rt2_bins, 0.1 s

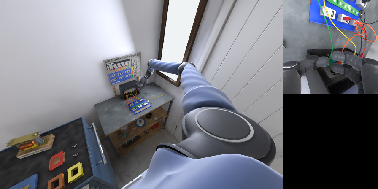R 844 -637 904, 19 54 -82, -4 84 54, 5, tips 0 -15 159, 15 11 161, -15 13 160. Base. Head -41 41. Camera 120 -66 1642, 56 -49 -67, -66 -75 0

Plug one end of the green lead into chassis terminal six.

0 122 129 128 128 128 128 235 128 127 128 128 129 128 128 128 128 128 128 128 128 128
